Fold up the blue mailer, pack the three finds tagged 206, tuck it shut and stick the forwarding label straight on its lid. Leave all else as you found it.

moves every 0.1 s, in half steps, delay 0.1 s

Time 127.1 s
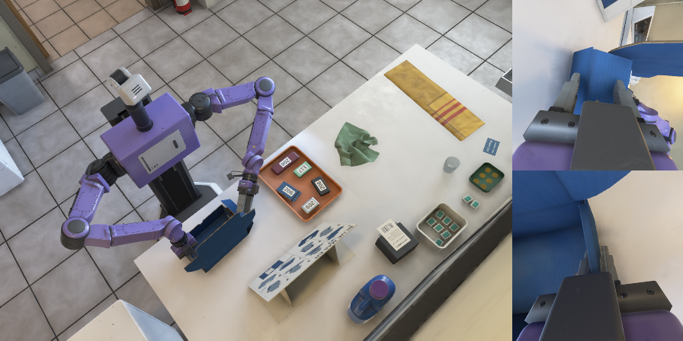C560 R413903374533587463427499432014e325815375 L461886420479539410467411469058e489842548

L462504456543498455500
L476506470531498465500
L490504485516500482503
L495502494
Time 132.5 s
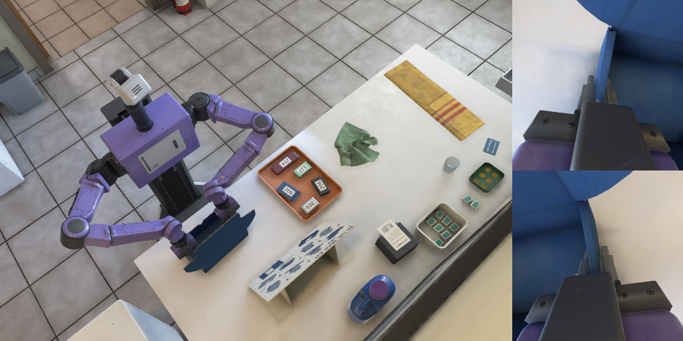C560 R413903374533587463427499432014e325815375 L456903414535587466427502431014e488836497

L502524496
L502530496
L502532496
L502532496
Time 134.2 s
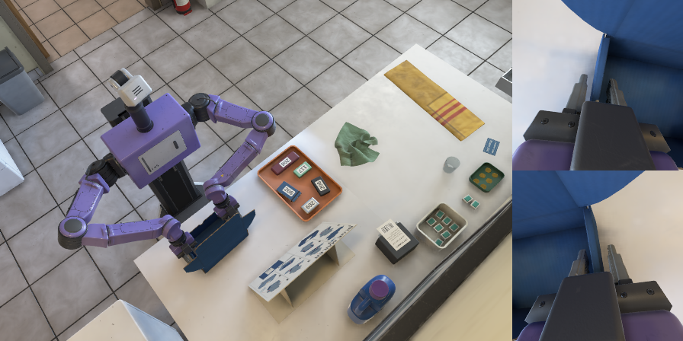C560 R413898374534587463427500432035e322812376 L455897414534587464427500431035e488832498

R469412509521514491500 L495406555505504503500
R464448487544528485500 L520438576512506508506
R462474474561540480500 L559472593518510513500e524496619
R462478472567544478503 L584490599522512515505e520516637
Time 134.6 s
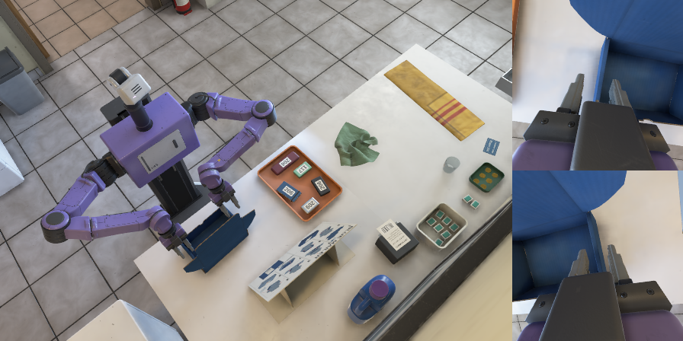C560 R407881377535589470422510438035e309808379 L454880423532588465426501433045e490824506

R462478472565544476500 L603502600525512518500e511526642
R462476472564544477503 L610506596525512518504e500522631
R462478469564542477500 L619512579524510517500e494522607
R465476466565542479500 L628516561521510514503e491520582
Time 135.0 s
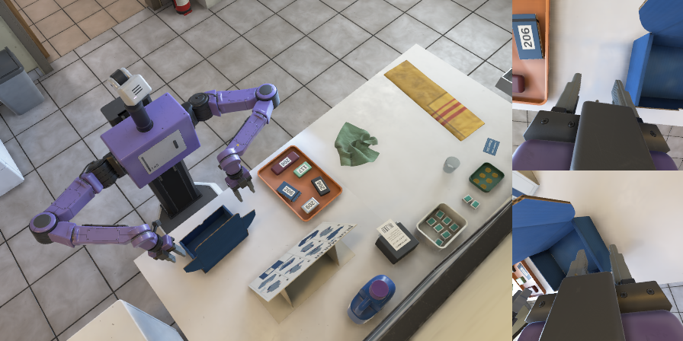C560 R402878372542590493414537466039e294817382 L467878438523594474422502438054e493827529

R476476463568542479500 L636520545517508512500e491518553
R487476462569540481500 L640520534513506510500e494512531
R505478458569538481500 L641522528512506508500e497510515
R517478453570536482500 L642520527512506508505e502512499
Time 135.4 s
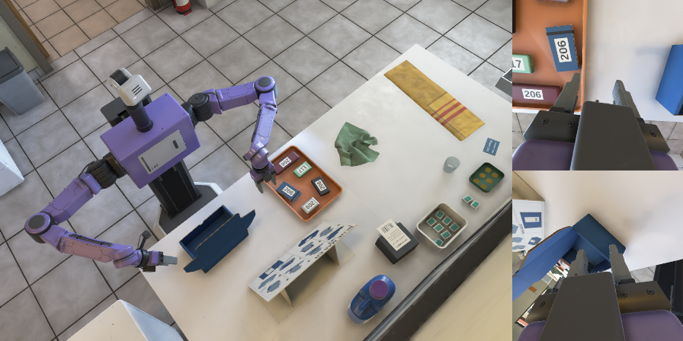C560 R396873366554583515416554507039e286824385 L489881448513598484418502443057e491830541

R530478448570534482500 L642520527513506507500
R536478446570534482500 L642520527513506507503
R542478443572534484500 L641522526511506507500
R543476442573534483500 L641520526511506507503
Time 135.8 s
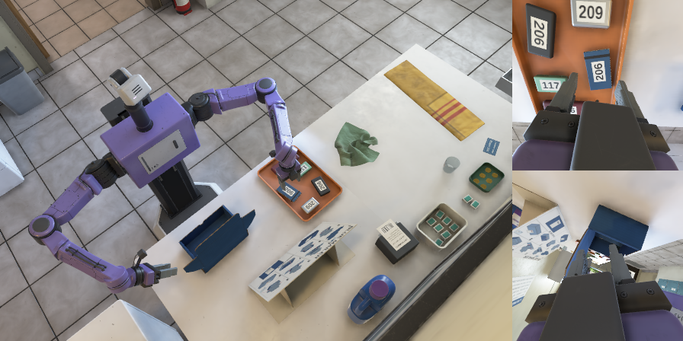C560 R400869357569563536430549552039e291824382 L517884453506600492415501447065e492831539

R543476442573532483500 L641520526511506507500
R542476441572534481500 L632518525512506506500e506514421
R543476438572534481500 L592514519e504512438
R538478439569532483500 L545508508
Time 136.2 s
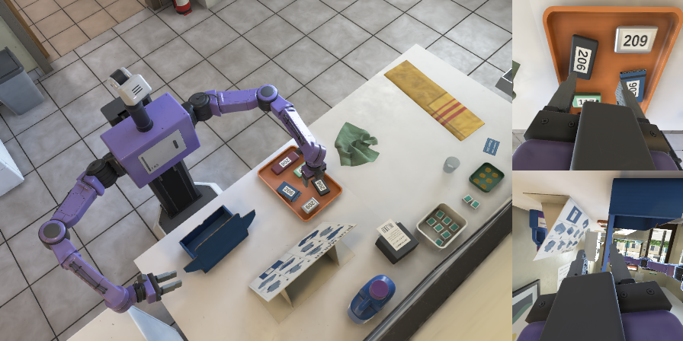C560 R407865347582537543447525581039e301825377 L542888458501600499413500450068e493832528

R526482459548522487500
R511490481 L500498500
hold
R500500500
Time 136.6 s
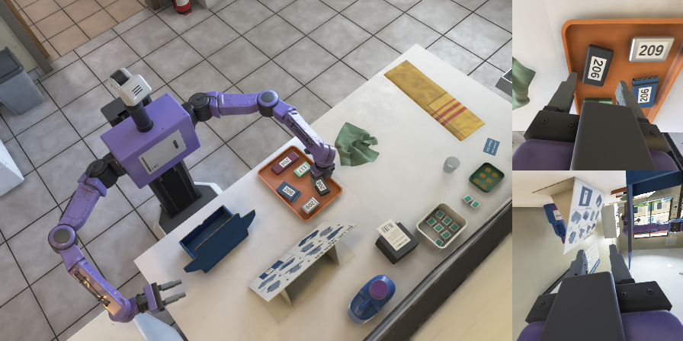C560 R413862338591517539461500592039e307829375 L547889459500600501413501451068e493833524

hold
hold
hold
hold
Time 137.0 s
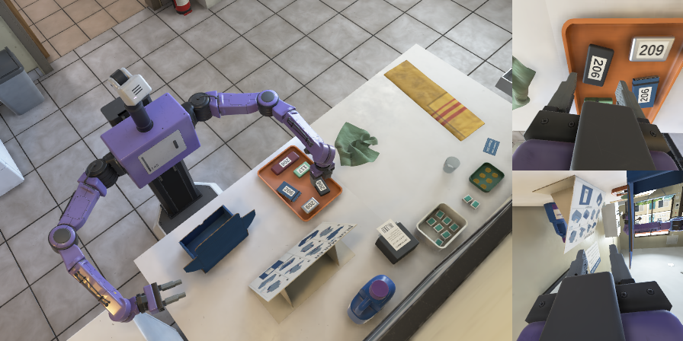C560 R413862338591517538461500592039e307829375 L547889459501600500413501451068e493833524

L500498503
hold
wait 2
L498532501500504500500
L498562501500508500500
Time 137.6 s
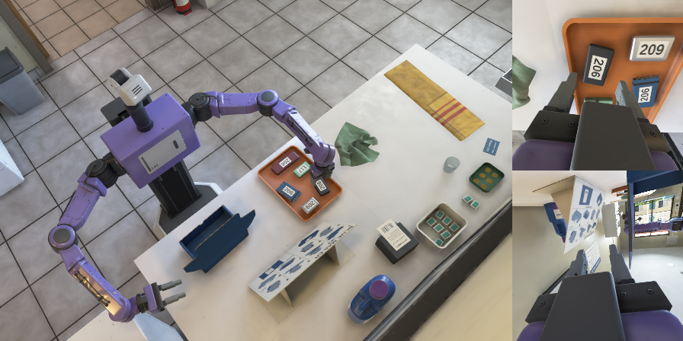C560 R413862338591517538461501592039e306829375 L547889460501600500413501451068e493833524

L498576501
L501562502
L500546500500502500500
L500538500
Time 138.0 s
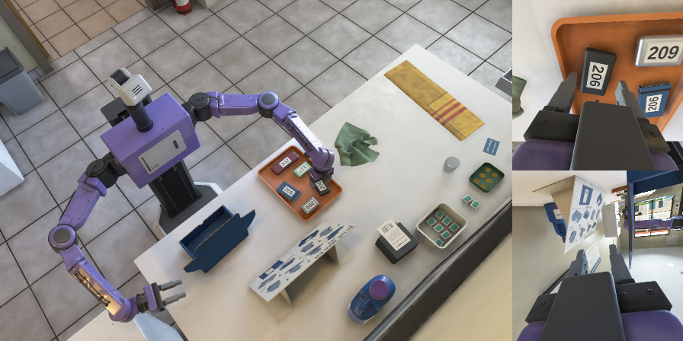C560 R413862338591517538461501592039e306829375 L547899460500600501411501454068e493836524

L500526500
hold
hold
L501500502
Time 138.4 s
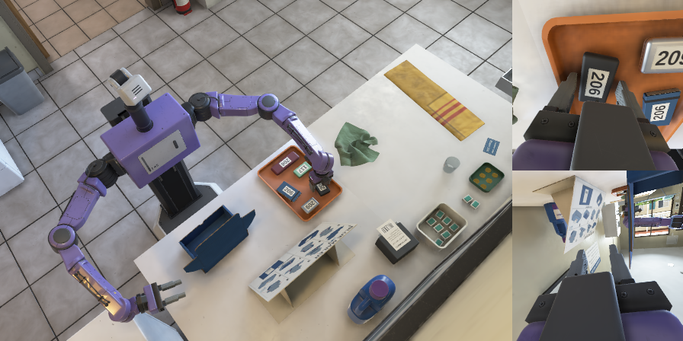C560 R413862338591517538461501592039e306829375 L547905460500600501411501454068e493838523

L501500502500500500478
hold
hold
L501500502
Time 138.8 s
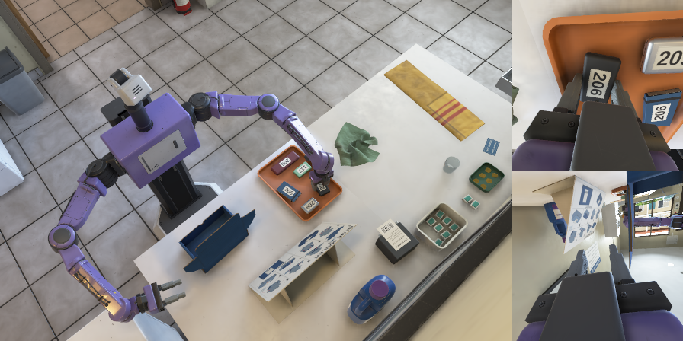C560 R413862338591517538461501592039e306829375 L547905460500600501411501454051e493838523

hold
L501500502500500500494
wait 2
L488450497e502486512
L468408492500498500500e501472527
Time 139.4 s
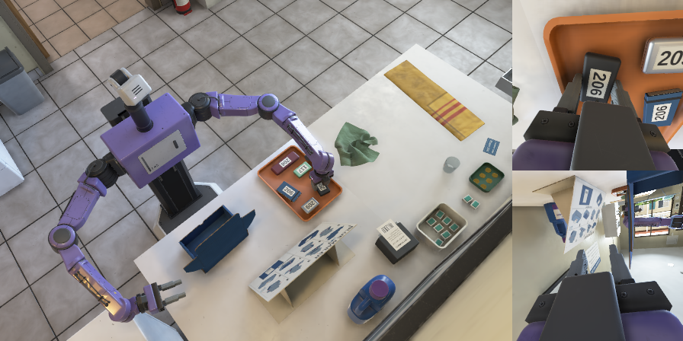C560 R413862338591517538461501592039e306829375 L547905460501600501411501454051e493838523

L425396483498494501500e498464542
L383422478500492500500e497474551
L355450472500490500500
L347462472501488502500
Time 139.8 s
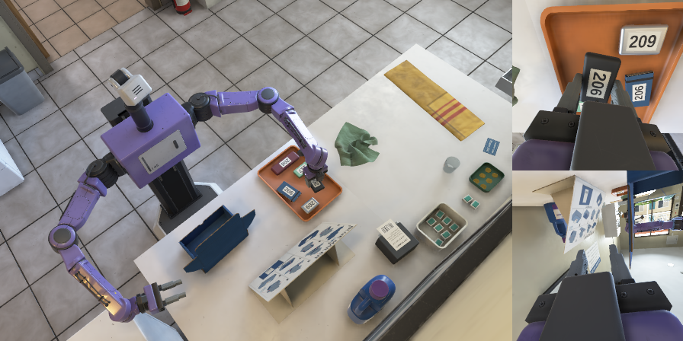C560 R413862338591517538461501592039e307829375 L537891458501600500412501452051e493833530

L345466470500488503500
L344468471500488503500
L344466471500488503500e499482496
L343466470500488503500e501482482
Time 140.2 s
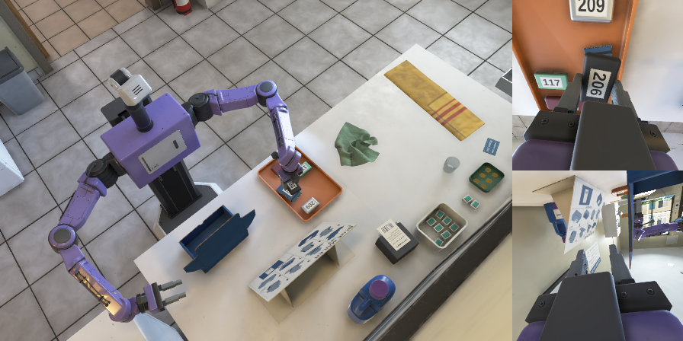C560 R413862338591517538461501592039e307829375 L511884453501600500416501446051e492829535

L344468466501488502500e502480468
L348472457500490500500e502472448
L358482437500492500500e499470416
L370488414498492501500e494472390
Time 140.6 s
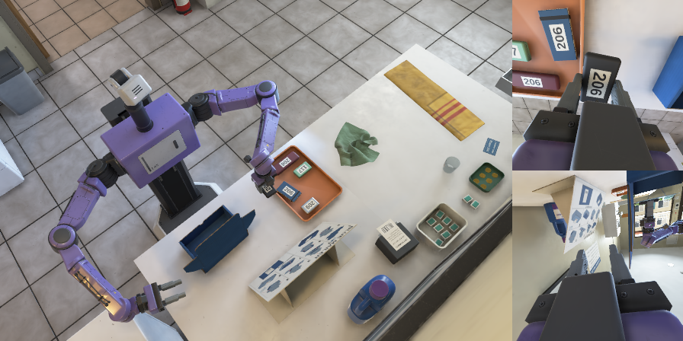C560 R413862339591517538461501592039e306829375 L484879447501600501420501440051e493826530

L379496397500494503500e485476369
L384500388500494503500e473480360
L386502383498494501500e460484358
L386502383497494500500e447488360
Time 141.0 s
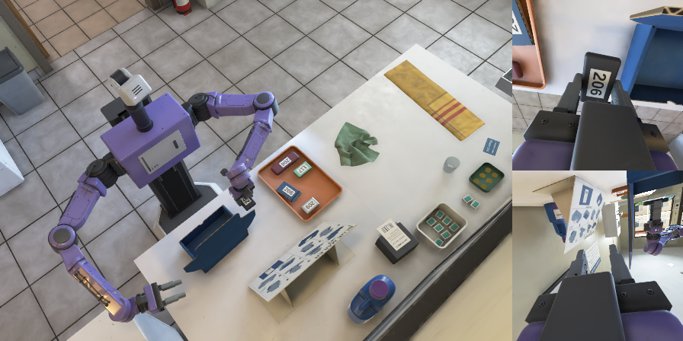C560 R413862338591517538461501592039e306829375 L463878431500600501422501437051e491821509

L385502385497494500500e435492365
L385502385497494500500e423494372
L385502385498494501500e410500375
L387508388498494501500e402506387
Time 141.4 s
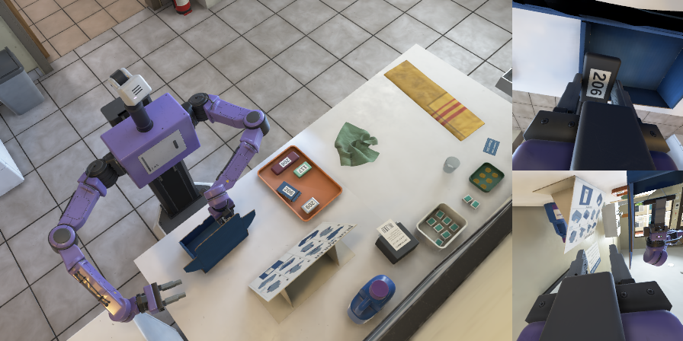C560 R413862338591517538461501592039e306829375 L443879411501600501425501434051e480819485

L403534404e409522406
L423568423497496500500e424542428
L455608454e454562455
L480628478e477576475
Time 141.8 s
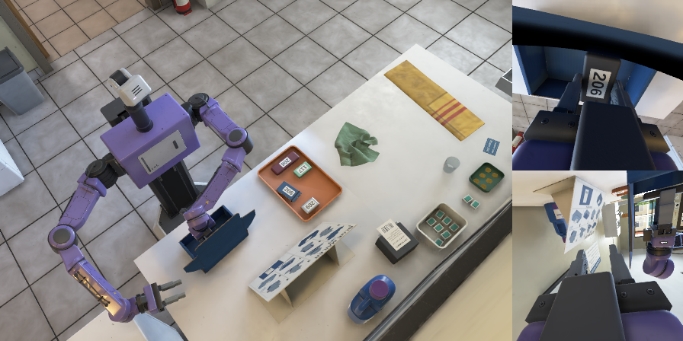C560 R412862338591517538461501592039e306829375 L426884393500600502427501432051e464822467

L496614495
R501498502 L500578500
L500542503
L498516501498500501513
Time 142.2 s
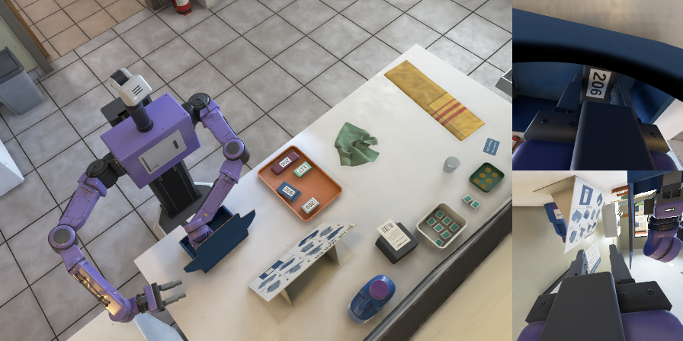C560 R413862338591517538461501592039e306829375 L424903390500600501427501432051e461833463

hold
L502494499
L502448499
L500396500e504446505
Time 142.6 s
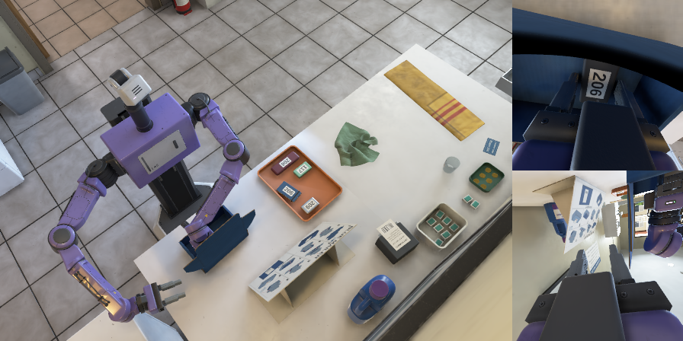C560 R413862338591517538461501592039e306829375 L423905390500600500427500432064e461834464

L498356501e502424509
L503354507e504426515
L531396539e536442538
L563448575502500499500e572468568
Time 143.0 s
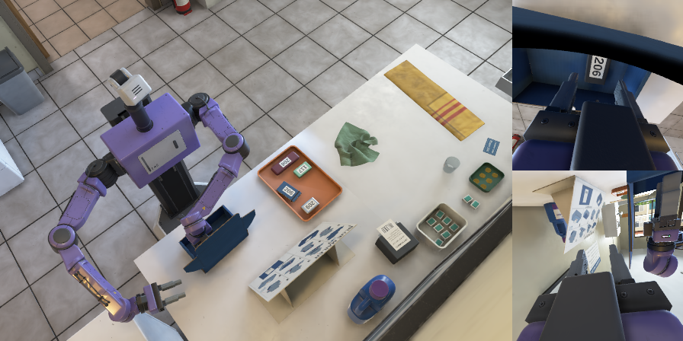C560 R412862338591517538461501592039e306829375 L424885391500600500427500432064e462823465

L588486604e596484595
L600498615e597496609
L599500618e588498617
L596502617e576504621
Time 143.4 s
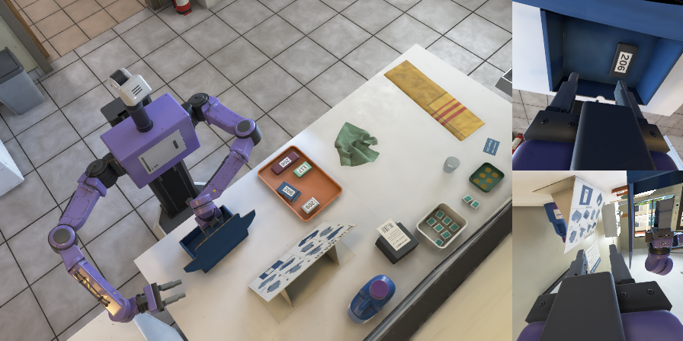C560 R413862338591517538461501592039e306829375 L436878405501600499427500432064e476819479

L596502613503498500500e564504625
L600504612503496500503e554510631
L601506611503492500500e543514634
L604508611503492500500e532518636
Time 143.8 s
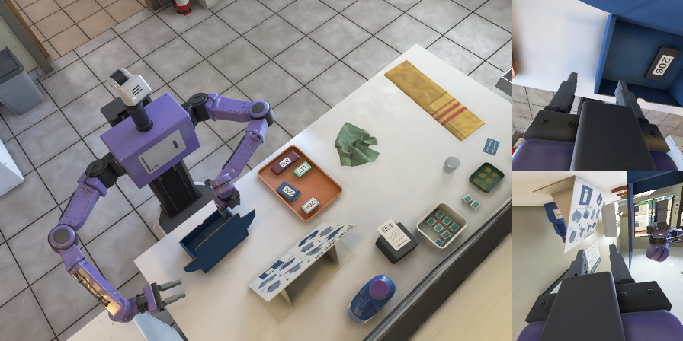C560 R412862338591517538461501592039e306829375 L451878423500600500427500431066e488819501

L606510604502492499500e521524632
L613514594502492499500e510526618
L624522572502492499500e503532597
L635530551503492500503
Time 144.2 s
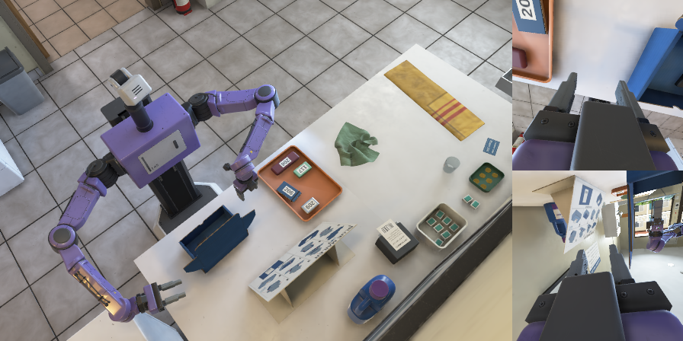C560 R413862339591517538461501592039e306829375 L471879443500600499431500428067e493823525

L641536533503492500500
L644538526502492499500
L644538523502492499500
L637534521
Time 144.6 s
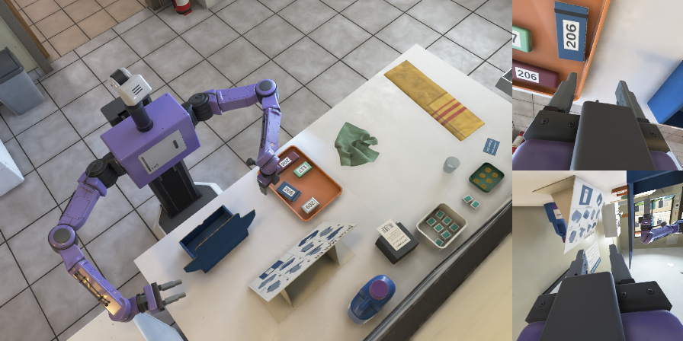C560 R413862339591517538461501592039e306829375 L492883450500600500434500425068e492828534

L598524517500496500500e502518499
L550514508e502512496
Re496508501
L500500500500498497500
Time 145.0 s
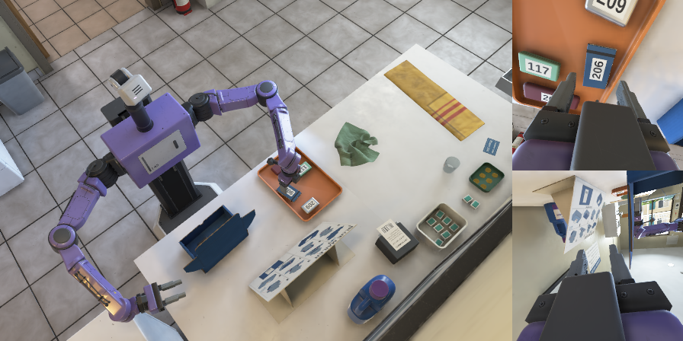C560 R413862338591517538461501592039e306829375 L513888453499600500436500423070e493830534

hold
L500500500
L502506499500500500460
L503534495500500500460
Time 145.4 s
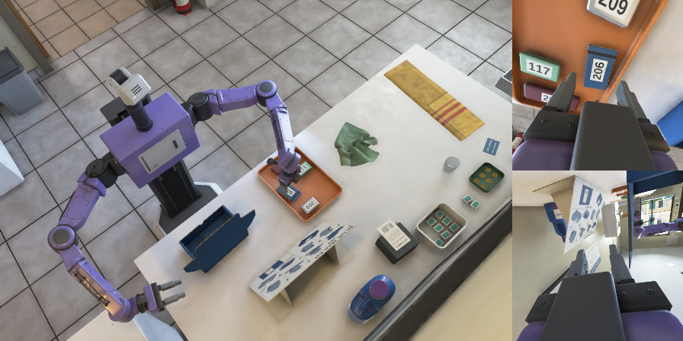C560 R412862338591517538461501592039e306830375 L513889453500600500437501422070e493830534

L501562489500502500460
L501570489500502500479
L501560492
L502542496
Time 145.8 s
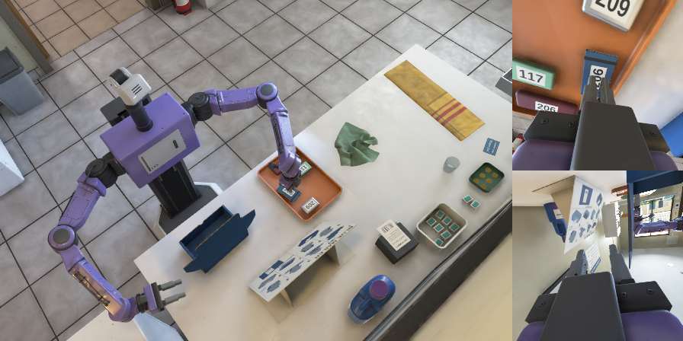C560 R413862338591517538461501592039e306830375 L514897452500600501437501423008e493832532

L501530502
L506516508
L512504516e500508513
L511482514e498502514
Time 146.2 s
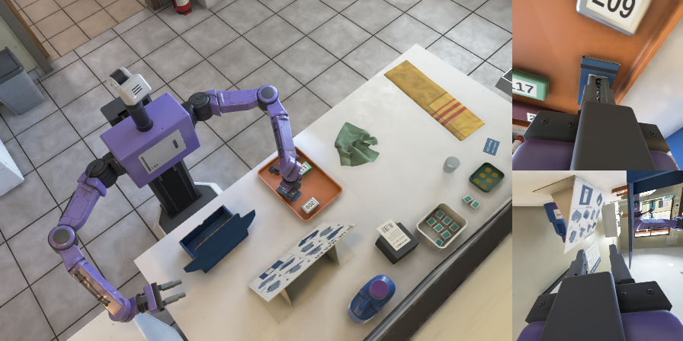C560 R413862338591517538461501592039e306830375 L514903452500600500436500423008e493834531

L507462509500500500511e499496511
L501446502
L498444501500500500540
L499454498
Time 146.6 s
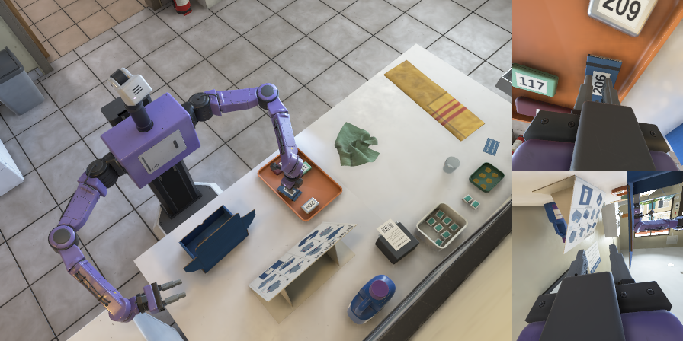C560 R413862339591517538461501592039e306830375 L516898454500600500436500423019e493833534

L500468500
L500484500
hold
L500498500
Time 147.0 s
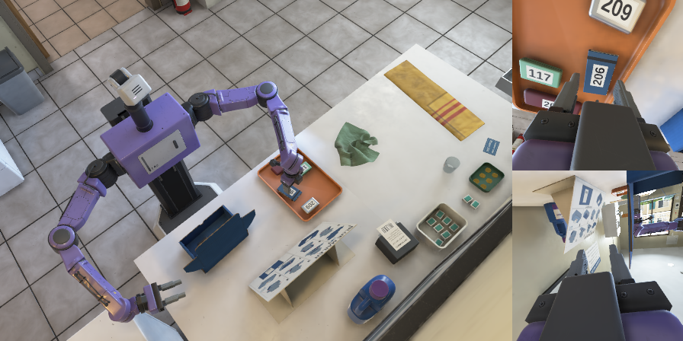C560 R413862338591517538461501592039e306830375 L516891453500600500436500423059e493831534

hold
hold
L489524509500500500513
L480548516
L480560516
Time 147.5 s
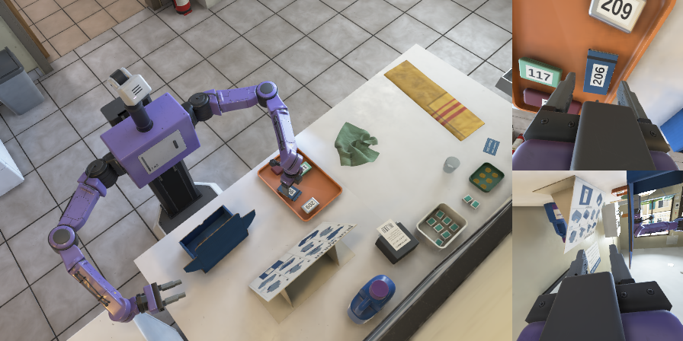C560 R413862338591517538461501592039e306830375 L515893454500600500436500423072e493831534

L488552510
L497542502
L500536500
L499526498
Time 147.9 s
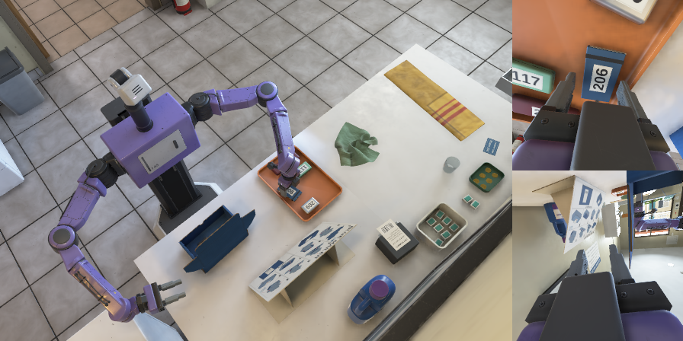C560 R413862338591517538461501592039e306830375 L513902456500600500437500423072e492833536

L499512498500500500480
L496504498
L498500497
hold
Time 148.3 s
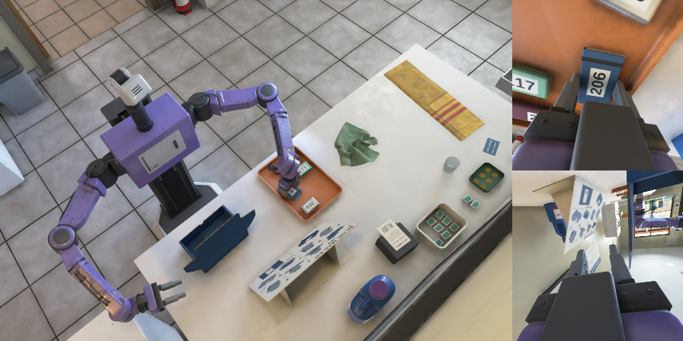C560 R413862338591517538461501592039e306830375 L512905455500600500437500423057e493834535

L499500498
L500500500500500500494
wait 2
L489450499e499494506
L471402492500502500500
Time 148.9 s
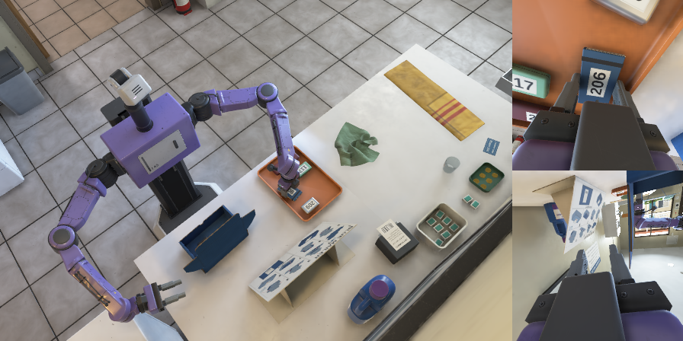C560 R413862338591517538461501592039e306830375 L512905455500600500437500423057e493834535

L431384481500504500500
L392402474500508500500
L366426467502510499500
L356436461500510500500e502470460
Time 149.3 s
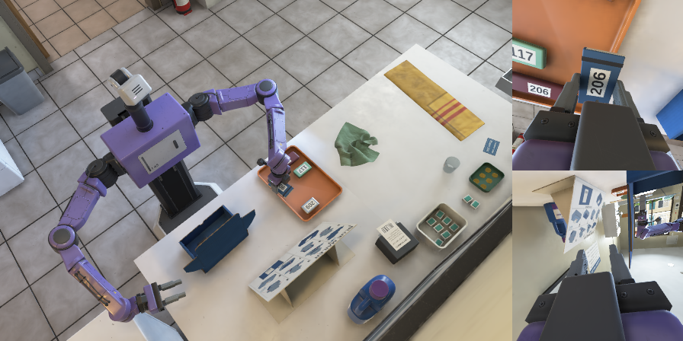C560 R413862339591517538461501592039e306830375 L500887452501600500434500425057e492830536

L359448449501510502500e503472439
L364460435501508502500e501472415
L372478413501506502500e495470388
L381492396500504500500e486474370
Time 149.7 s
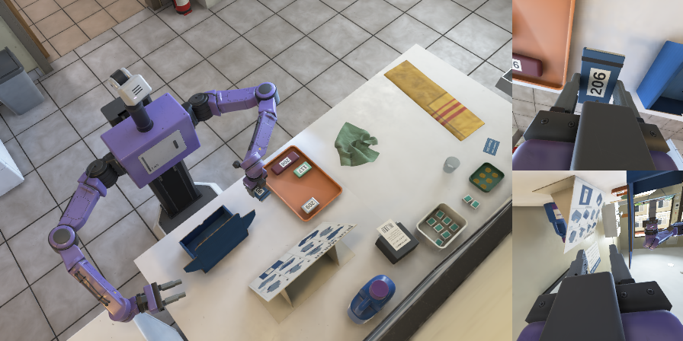C560 R413862339591517538461501592039e306830375 L476878443501600501430501428057e493824527

L386502386498504501500e474480362
L388504382498504501500e462488359
L388504382498504501500e449492362
L390510385498504501500e438496368
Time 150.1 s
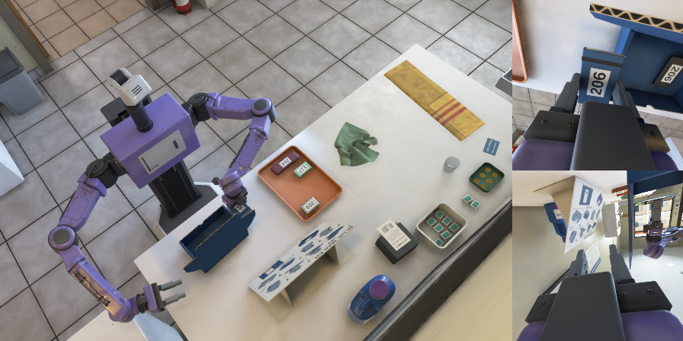C560 R413862338591517538461501592039e306830375 L456878423501600501429501430057e489820503

L404536400e440516387
L424570420497502500500e450536412
L454610452e471560444
L480630478e488572472
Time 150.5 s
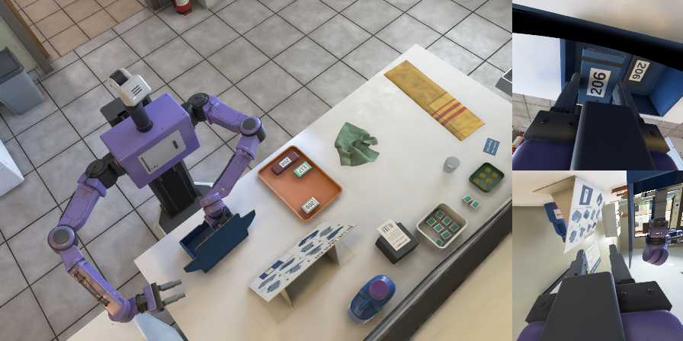C560 R412862338591517538461501592039e306830375 L440886406501600501427501431057e479822482

L498614494e497568487
L502582499e498548494
L500542500
L498520501500502500513
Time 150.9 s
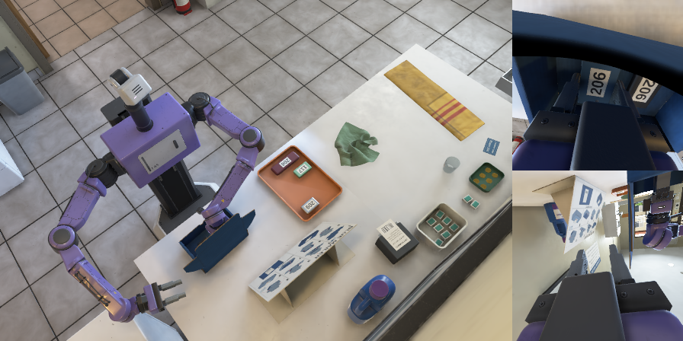C560 R413862338591517538461501592039e306830375 L439904405500600501427501431057e477833477

hold
hold
hold
L501490502
